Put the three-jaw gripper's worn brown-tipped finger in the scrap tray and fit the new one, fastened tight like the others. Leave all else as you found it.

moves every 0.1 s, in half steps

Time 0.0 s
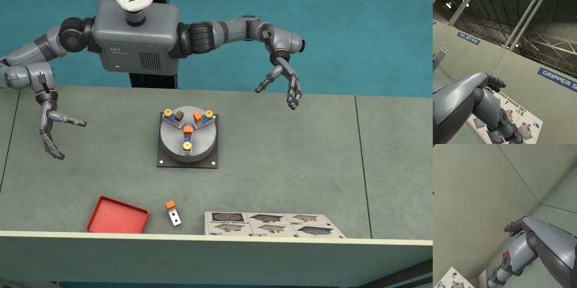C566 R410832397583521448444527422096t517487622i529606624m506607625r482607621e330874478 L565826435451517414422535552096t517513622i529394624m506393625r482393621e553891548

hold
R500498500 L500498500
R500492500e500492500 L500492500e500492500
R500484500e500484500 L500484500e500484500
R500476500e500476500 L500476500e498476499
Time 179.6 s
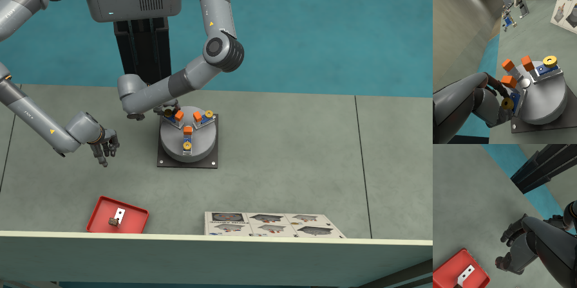C566 R434857392516585450514548587033t516522623i526572625m506572624r487541566e358770434 L478873443500600501405500468009t516470623i525433624m506456565r487459558e521775439

L500498500499470502500t500501500i500499500
L498498499497432501500t500501500i500499500
L498500499500406500500t501502500i500498500
L499500497500396500500
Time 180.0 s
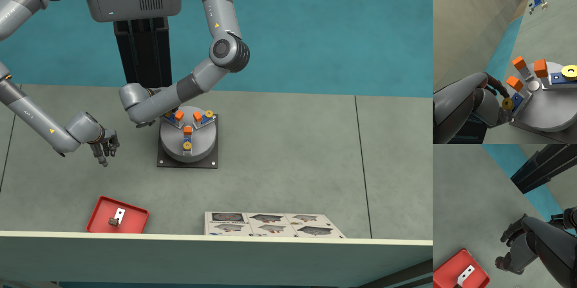C566 R434857393516585450514548587033t516522623i526572625m506572624r487541566e358770434 L477873442500600500428500431013t516473623i526430625m506456567r487460559e527779441

L500502496500398500500t501502500
L500502496500398500500t500504500m500500502r500500502e562516527
L499500497499396502500t500504500m500500505r500500505
L497500496499398502500m500500505r500500505
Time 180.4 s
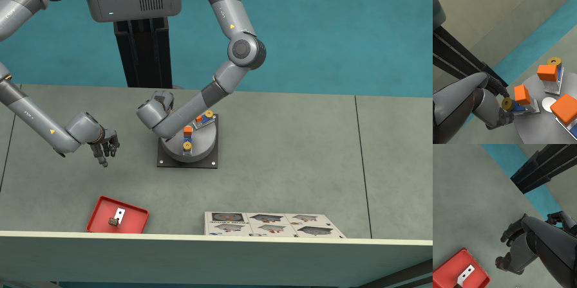C566 R434857392516585450514548587033t516522623i526572625m506572624r487541566e358770434 L477873441501600500496500400017t516476623i526430625m506457570r487460561e540783446

L499500497499420502500m500500504r500500505
L501500498499460502500m500500503
Lr500500502
hold
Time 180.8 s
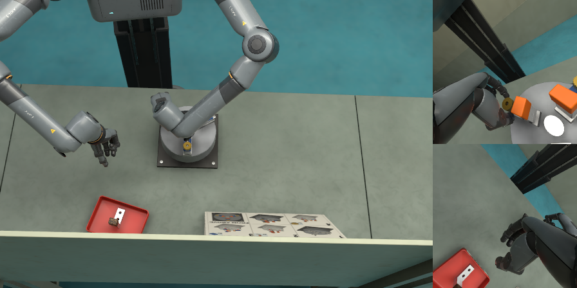C566 R434857393516585450514548587033t516522623i526572625m506572624r487541566e358770434 L477873441500600500532500405018t516477623i526430625m506457574r487460566e548784451

hold
L500500500
Lt501498500i500502500
Lt501496500i500504500
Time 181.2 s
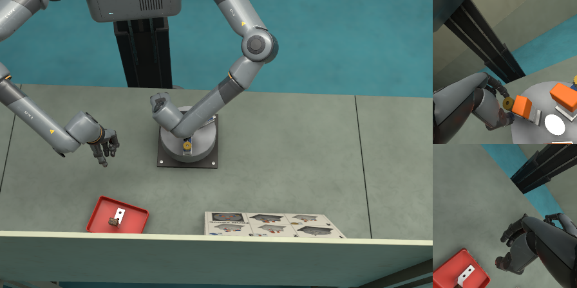C566 R434857392516585450514548587033t516522623i526572625m506572624r487541566e358770434 L477873441500600500532500405018t516477623i526430625m506457574r487460566e548784451

L502500501500502500500
L500500500500504500500t500497500i500499500
Lt500497500
L500500500500502500500t500497500
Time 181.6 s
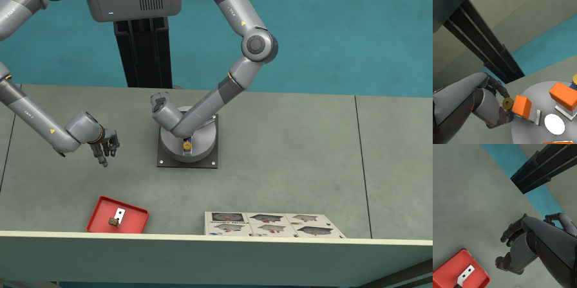C566 R434857392516585450514548587033t516522623i526572625m506572624r487541566e358770434 L477873441500600500530500405013t517473623i526431625m506457574r487460566e548784451

L500500500500510500500t500497500
L501500503500542500500t500499500i500502500
L500500504500578500500t500493498i499509498m500500498r500499499
L497500505500598500500t501487496i499515496m500500497r500500497
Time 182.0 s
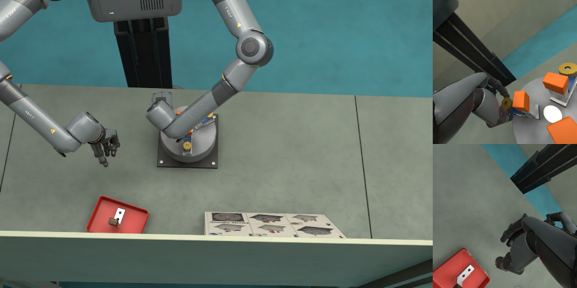C566 R434857392516585450514548587033t516522623i526572625m506572624r487541566e358770434 L478873441499600500501500400011t517472623i525432625m506457574r487460566e542784447

L497498505501604498500t501484495i499515495m500500497
L499498506501608498500i499515496m500500497r500500497
L502498505500606500500m500500497r500500497
L502498505500606500500t502485496m500500497r500500497e441466479
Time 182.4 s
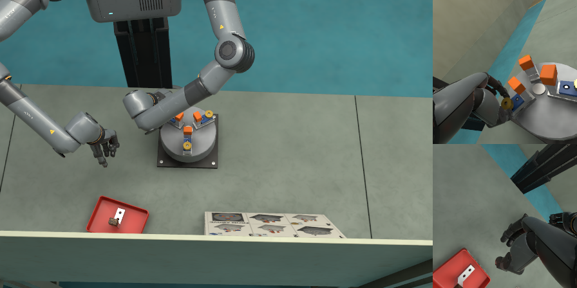C566 R434857392516585450514548587033t516522623i526572625m506572624r487541566e358770434 L478873442499600500430500428009t516470623i525433625m506456570r487460562e528780441

L502498505498600499500m500500497r500500497
L501498503498564499500
Lm500500497r500499498
hold
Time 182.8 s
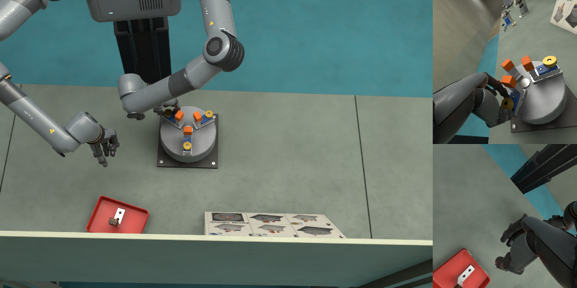C566 R434857392516585450514548587033t516522623i526572625m506572624r487541566e358770434 L478873443500600500405500468009t516470623i525433625m506456567r487460559e522775439

hold
Li499515495m500499498r500499498
hold
L501498503
hold
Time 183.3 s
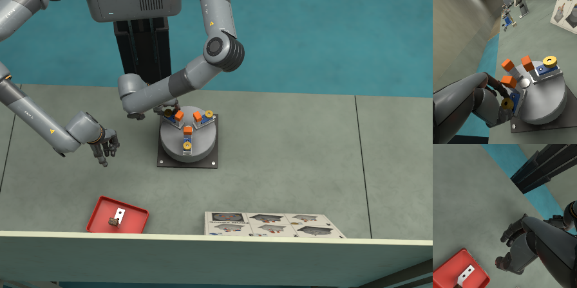C566 R434857392516585450514548587033t516522623i526572625m506572624r487541566e358770434 L478873443500600500405500468010t516470623i525433625m506455563r487458556e522775439

hold
L499498502500498500500t502488497i499511497r500499500
L499498502500488500500t501496499i500504499r500499500
L499498502500452500500t500501500i500499500r500501500
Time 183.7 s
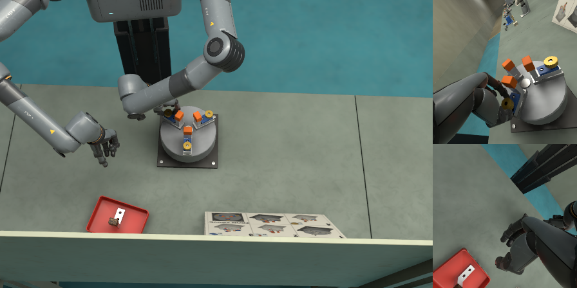C566 R434857392516585450514548587033t516522623i526572625m506572624r487541566e358770434 L478873443500600500407500464010t516471623i525433625m506455563r486457556e522775439

L497498501500416500500t500501500i500499500r500501500
L498498499500398500500t500502500i500499500
L500500496500398500500t500502500i500498500
L500500496500396500500t500503500
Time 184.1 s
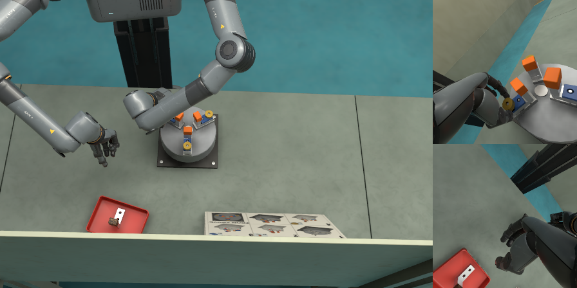C566 R434857392516585450514548587033t516522623i526572625m506572624r487541566e358770434 L477873442501600500450500413014t516473623i526430625m506455563r487458556e532781442

L500500496499398502500t500502500
L500500496499398502500t501503500m500501504r500501504e570508535
L500500496499404502500t501503500m500501507r500501505
L501500498499438502500m500501508r500500507
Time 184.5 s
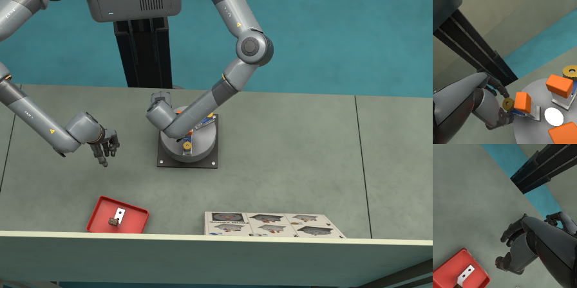C566 R434857392516585450514548587033t516522623i526572625m506572624r487541566e358770434 L477873441501600500523500403017t516476623i526429625m506456567r487459560e546784449

Lm500500506r500500506
Lm500500504
L498500499500500500500r500501502
L498500499m500500502r500501501
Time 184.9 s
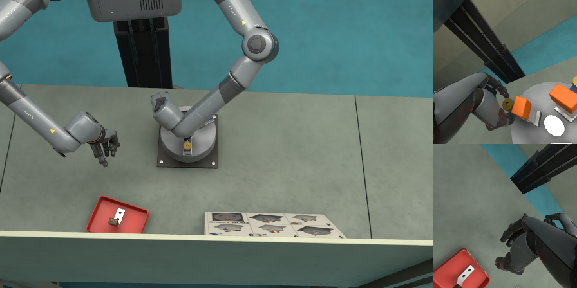C566 R434857392516585450514548587033t516522623i526572625m506572624r487541566e358770434 L477873441500600500532500405018t517477623i526429625m506457574r487459566e548784451

Lr500500501
Lt500498500i500502500
L502500501500502500500t500496500i499505500
hold
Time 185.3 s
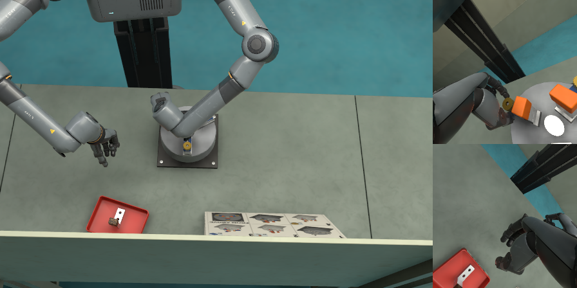C566 R434857392516585450514548587033t516522623i526572625m506572624r487541566e358770434 L477873441500600500532500405015t517476623i525431625m506457575r487460567e548784451

L498500499500502500500t500496500i499505500
L498500499500504500500t500497500i500499500
Lt500497500
L500500500500510500500t500498500i499506499
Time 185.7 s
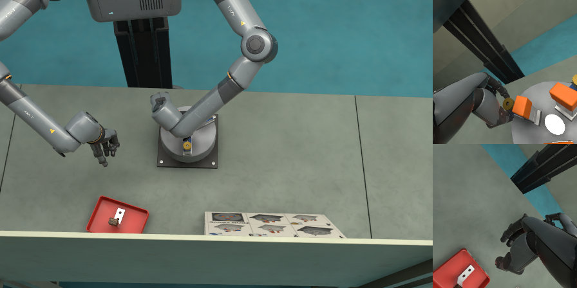C566 R434857392516585450514548587033t516522623i526572625m506572624r487541566e358770434 L477873441500600500530500405012t517472623i525431625m506457575r487460567e548784451

L501500503500542500500t501493498i499514497m500500498r500500498
L500500504500576500500t501491497i499515496m500500497r500500497
L500500504500596500500t501489497i499514496m500500497r500500497
L501500503500604500500t502487496i499514495m500500497r500500497
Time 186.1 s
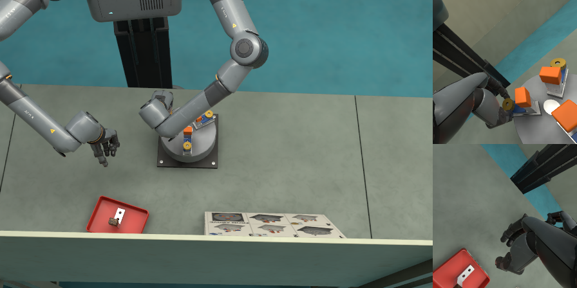C566 R434857393516585450514548587033t516522623i526572625m506572624r487541566e358770434 L477873442500600500482500402010t516472623i525435625m506457572r487459564e538783445

L501500503500606500500t502486496i499516494m500500497r500500497
L501500503500608500500t502485496i498517494m500500497r500500497
L501498503498608499500t502486496m500500497r500500497
L502498501498600499500m500500497
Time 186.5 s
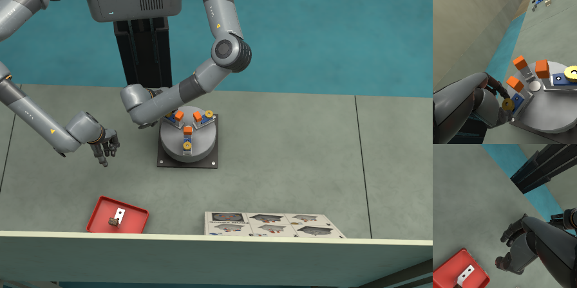C566 R434857392516585450514548587033t516522623i526572625m506572624r487541566e358770434 L478873443499600500423500436009t516471623i525435625m506457569r487459561e526778440

L500498500501562498500m500500497r500499497
hold
Lt504486496m500499498
Lm500499498r500499499
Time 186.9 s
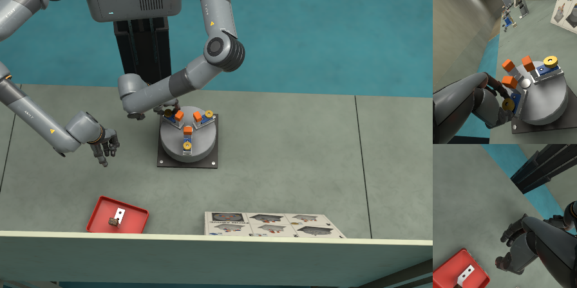C566 R434857392516585450514548587033t516522623i526572625m506572624r487541566e358770434 L478873443500600501405500468009t515471623i525435625m506456565r487458557e522775439

Lt503489497i499513496
L497500501497496501500t501496499i500504499m500501501
L498500499497486501500t500501500i500499500r500501501
L498498499500452500500i500499500
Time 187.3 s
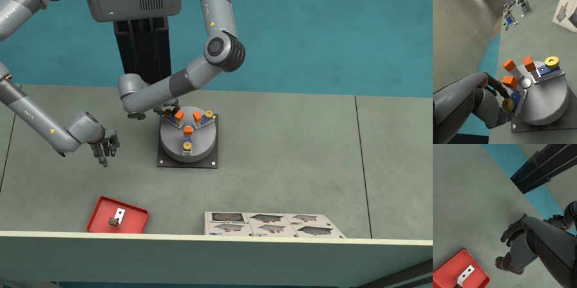C566 R434857393516585450514548587033t516522623i526572625m506572624r487541566e358770434 L478873443500600499407500464011t515472623i525433625m506457565r487458557e522775439

L496500498502418501500t500502500i500499500
L497500496500400500500t500503500i500499500
L499500497500396500500t500503500i500499499
L499500497499398502500i500499499e562516524
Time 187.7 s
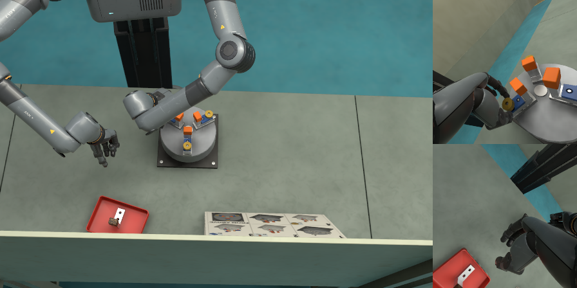C566 R434857392516585450514548587033t516522623i526572625m506572624r487541566e358770434 L477873442501600500450500413015t515475623i526430625m506457565r487459558e532782442

L499500497499398502500
L499500497500396500500t500501500i500499500m500500502r500500502
L499500497502404501500t501502501m500500504r500501504
L502500496499440502500m500500506r500501506
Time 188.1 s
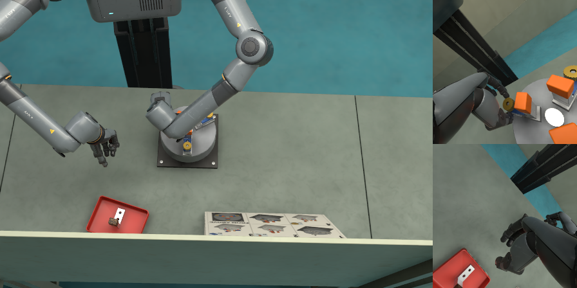C566 R434857392516585450514548587033t516522623i526572625m506572624r487541566e358770434 L477873441501600500523500403017t515476623i526430624m506457568r487459560e546784450

L503500499499478502500m500500506r500501505
Lt501501500r500500504
Lm500499503r500500503
L497500501
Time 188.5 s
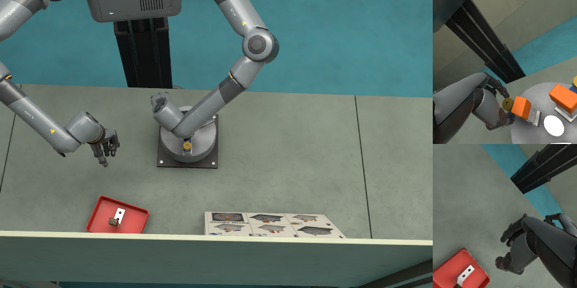C566 R434857392516585450514548587033t516522623i526572625m506572624r487541566e358770434 L477873441500600500532500405018t516478623i526430624m506457574r487460566e549784451

hold
hold
L499502502
L499502502
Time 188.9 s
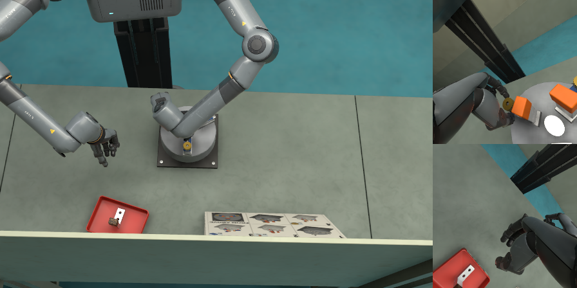C566 R434857392516585450514548587033t516522623i526572625m506572624r487541566e358770434 L477873441500600500532500405019t517478623i526430624m506456575r487460566e548785451

hold
hold
hold
Lt500495500i499503500
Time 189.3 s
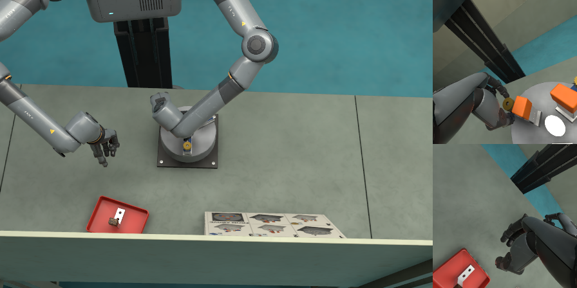C566 R434857392516585450514548587033t516522623i526572625m506572624r487541566e358770434 L477873441500600500532500405019t517478623i526430624m506456575r487460566e548785451

L500500500500502500500
L500500500500504500500i500503500
Lt500496500i500503500
L500500500500502500500i500501500
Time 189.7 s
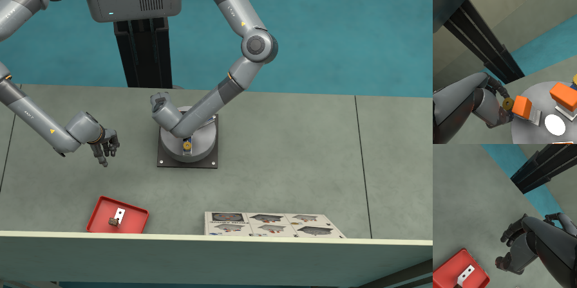C566 R434857392516585450514548587033t516522623i526572625m506572624r487541566e358770434 L477873441500600500530500405012t517473624i525433625m506456575r487460566e548785451

L500500500500510500500t501500500
L501500503500542500500t501495499i500506499m500500499r500500499
L500500504500578500500t501488497i499512497m500500497r500500497
L498500504500598500500t501484495i499515495
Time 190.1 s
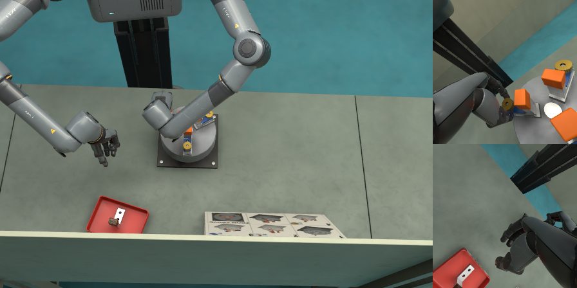C566 R434857392516585450514548587033t516522623i526572625m506572624r487541566e358770434 L477873442500600500491500400011t517472623i525434625m506456573r487460564e542784447

L498498504500604500500m500500497r500500497
L500498504500606500500t502484495i499516495m500500497r500500497
L502498505498606499500m500500497r500500497
L502498505498606499500t503485496m500500497r500500497
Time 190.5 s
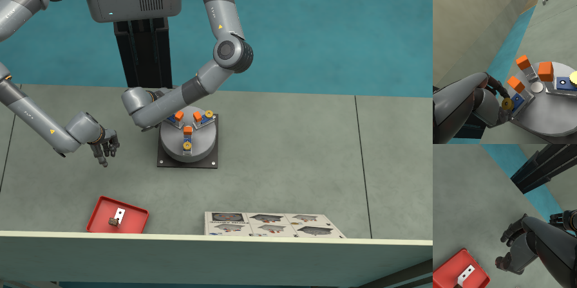C566 R434857392516585450514548587033t516522623i526572625m506572624r487541566e358770434 L478873443499600500424499435009t515471623i525434624m506456569r487460561e529780441

L501498503500600500500m500500497r500500497
L499498502501564498500
Lm500500497r500499498
hold
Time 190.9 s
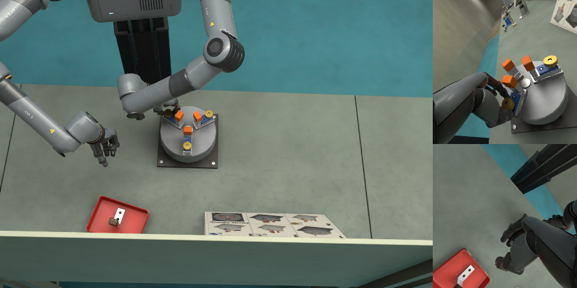C566 R434857392516585450514548587033t516522623i526572625m506572624r487541566e358770434 L478873443500600500405501468010t516471623i525434625m506456565r487459558e522776439

hold
L500498500499496502500t501492498i499509498
L499498502499486502500t501500500i500500501m500500501r500501501
L497498501500452500500t500501500i500499500e518508505
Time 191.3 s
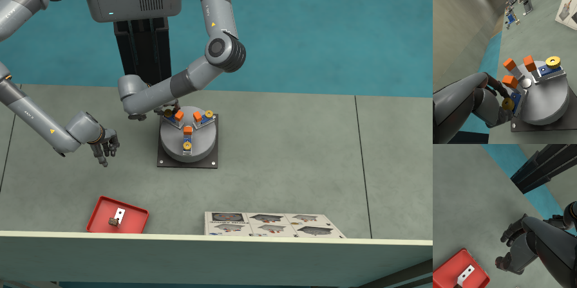C566 R434857392516585450514548587033t516522623i526572625m506572624r487541566e358770434 L478873443500600500408500460011t516472623i525432626m506456565r487460558e523776439

L496498498500418500500t500502500i500499500
L498500495500400500500t500502500i500499499
L500502496500398500500t500503500i500499499
L499500497500398500500i500498499
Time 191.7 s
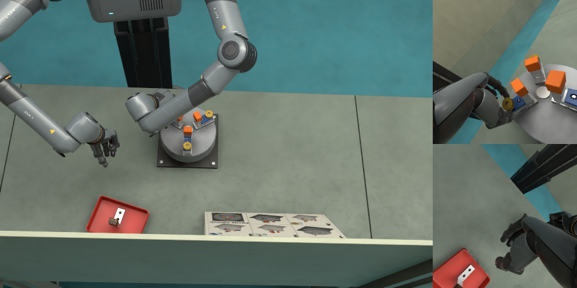C566 R434857392516585450514548587033t516522623i526572625m506572624r487541566e358770434 L477873442500600500450500413014t516474623i526430625m506456565r487460558e532781442

L499500497499396502500i500498500
L499500497499398502500t500503500i500499500m500500502r500500501
L502500496500406500500t501503500i500501500m500501505r500500504
L501500498500440500500m500500506r500500505
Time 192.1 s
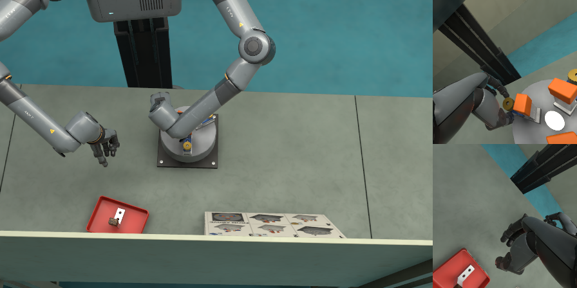C566 R434857392516585450514548587033t516522623i526572625m506572624r487541566e358770434 L477873441501600500528500404018t516477623i526429624m506456569r487460561e546785450

L500500500499478502500m500500506r500500505
Lm500500504r500500504
L498500499r500500503
Li500500501m500500501
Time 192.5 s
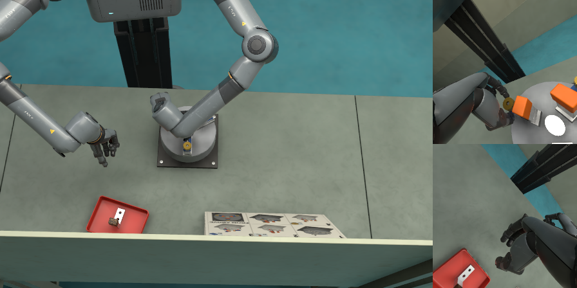C566 R434857392516585450514548587033t516522623i526572625m506572624r487541566e358770434 L477873441500600500532500405018t517477623i526430624m506456574r487460566e548785451

Lm500500501
hold
L502500501
hold
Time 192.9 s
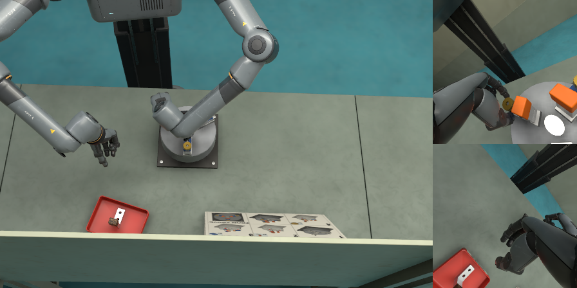C566 R434857392516585450514548587033t516522623i526572625m506572624r487541566e358770434 L477873441500600500532500405018t517477623i526430625m506456575r487460566e548785451

L500500500
hold
hold
Lt500496501i499507500
L502500501500502500500
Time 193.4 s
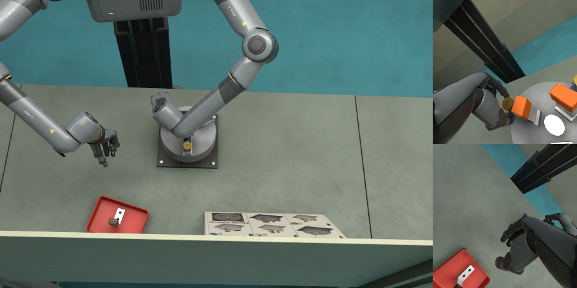C566 R434857392516585450514548587033t516522623i526572625m506572624r487541566e358770434 L477873441500600500532500405018t516477623i526430625m506456575r487460566e549785451

Lt500496500i499505499
L500500500500502500500t500495500i500501499
L499500497500504500500t500495500
L501500498500510500500t500495499i499509498m500500499
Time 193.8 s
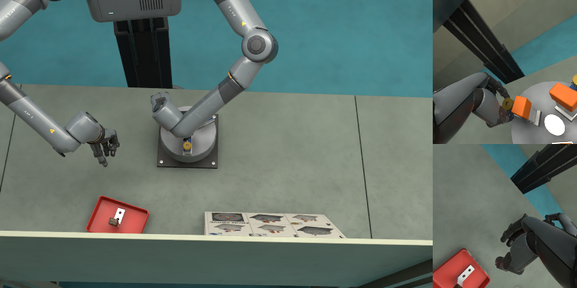C566 R434857393516585450514548587033t516522623i526572625m506572624r487541566e358770434 L477873441500600500530500405012t517473624i525433625m506456575r487460566e548785451

L501500503500542500500t501490497i499517496m500500497r500500497
L500500504500578500500t501485495i498522493
L500500504500598500500t502485495m500500497r500500497
L501500503501604498500t503484495i498518493m500500497r500500497
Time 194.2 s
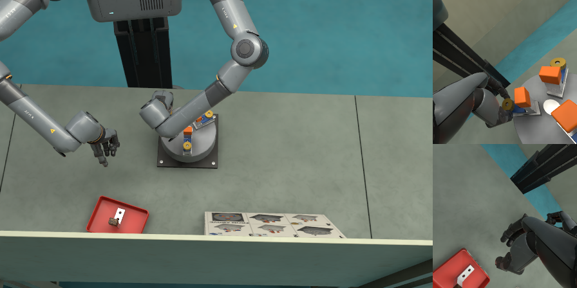C566 R434857393516585450514548587033t516522623i526572625m506572624r487541566e358770434 L477873442499600500482500402010t515472623i525435625m506456572r487460563e539784446

L501498503501608498500m500500497r500500497e429468467
L502498501500608500500m500500497r500500497
L502498501498608499500
L502498501498598499500m500500497r500499497
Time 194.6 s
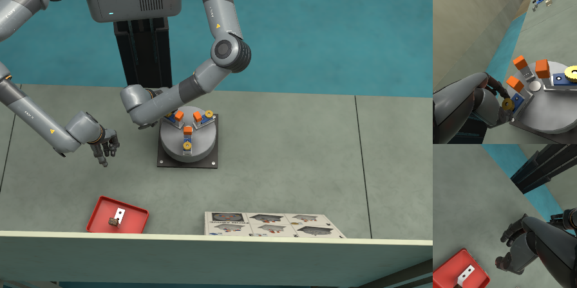C566 R434857392516585450514548587033t516522623i526572625m506572624r487541566e358770434 L478873443500600501424500435010t516472623i525435625m506456568r487460560e525778440

L501498498500564500500
Lm500500497
Lm500499498r500499499
L499498493498502499500
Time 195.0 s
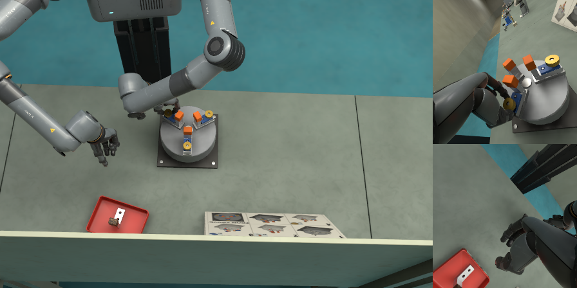C566 R434857393516585450514548587033t516522623i526572625m506572624r487541566e358770434 L478873444500600501405500468010t517472623i525435625m506456565r487459557e522775439

Lt501489497i499514496
L498498495498498499500t501496499i500505499
R498500499 L499498493498486499500t500501500i500499500m500501501r500501500
L499500493499452502500t500501500
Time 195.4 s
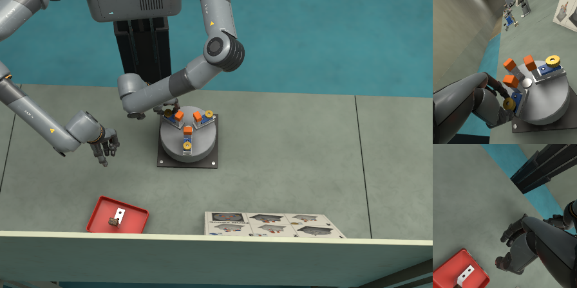C566 R434857393516585450514548587033t516522623i526572625m506572624r487541566e358770434 L478873443501600500407501464012t517472623i525433626m506456564r487458557e522776439

L498500495499416502500t500502500i500499499
L498500495500398500500t500503500i500499499
R503500499 L499500497500396500500t500504500i500497500
L499500497500398500500
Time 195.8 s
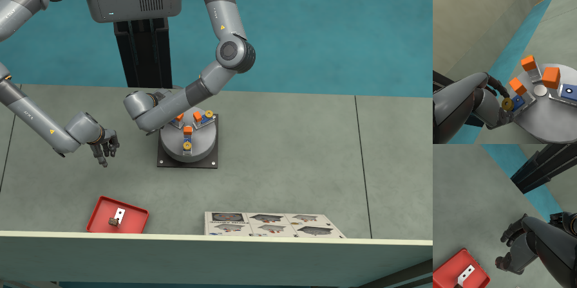C566 R434857392516585450514548587033t516522623i526572625m506572624r487541566e358770434 L477873442500600500450500413016t517475623i526430625m506456565r487459557e532782442

L499500497499398502500i500498500m500500501r500500501
L499500497499396502500t500501500m500500505r500501505
L500500496500404500500i500501500m500500506r500501505
L502500496500440500500t500501500i500501500m500500506r500501506
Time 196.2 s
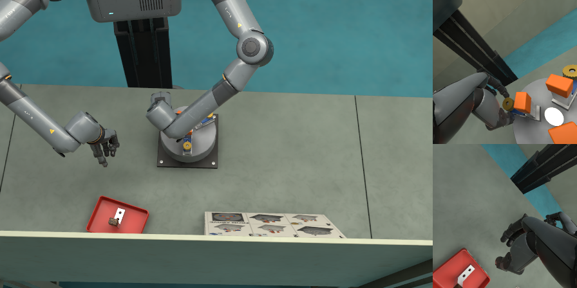C566 R434857392516585450514548587033t516522623i526572625m506572624r487541566e358770434 L477873441501600500522500403018t517477623i526429625m506457569r487460561e546785450

L500500500499478502500m500500505r500500505
hold
hold
hold
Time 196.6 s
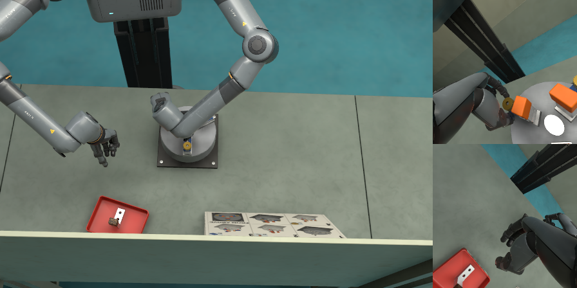C566 R434857392516585450514548587033t516522623i526572625m506572624r487541566e358770434 L477873441500600500532500405018t517478623i526429625m506457574r487460566e549786452

Lr500500501
Lt500496501i499505500
L502500501
L500500500500502500500t500496500i499506500
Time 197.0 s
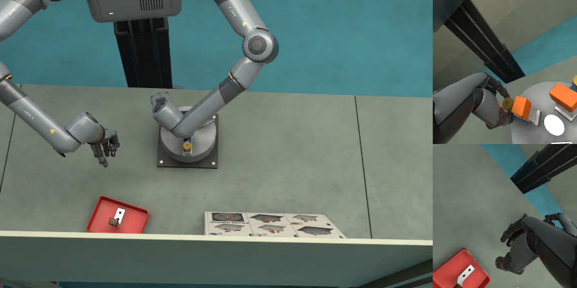C566 R434857392516585450514548587033t516522623i526572625m506572624r487541566e358770434 L477873441500600500532500405014t517475624i525432625m506457574r487460567e549786452

Lt500495500i500500499
L500500500500504500500t500495500
Lt500500499i500504499
L500500500500522500500t501493497i499513497m500500499r500500499
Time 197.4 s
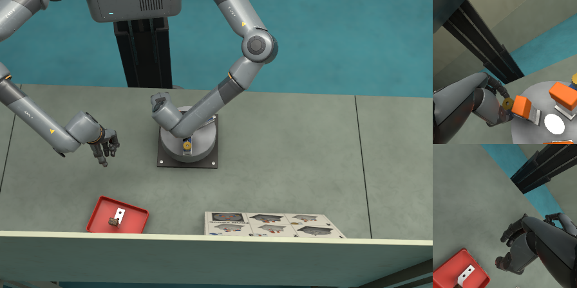C566 R434857392516585450514548587033t516522623i526572625m506572624r487541566e358770434 L477873441500600500529500404012t517472624i525432625m506457574r487460567e548786451

L501500503500554500500t502484495i498521494m500500497r500500497
L501500503500578500500t502480494i498523492e442484464
L501500503501590498500t502478493i498524491m500500497r500500497
L499500502501574498500m500500497r500500497
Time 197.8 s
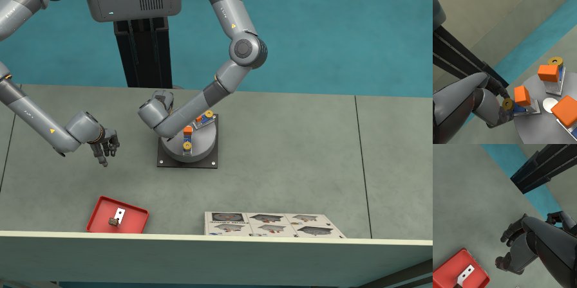C566 R434857392516585450514548587033t516522623i526572625m506572624r487541566e358770434 L477873442500600500479500402010t518472623i525435625m506457571r487460564e538783445

L500500500500536500500t500478493m500500497r500500497
Lm500500497r500500497
hold
Lm500500497r500499497
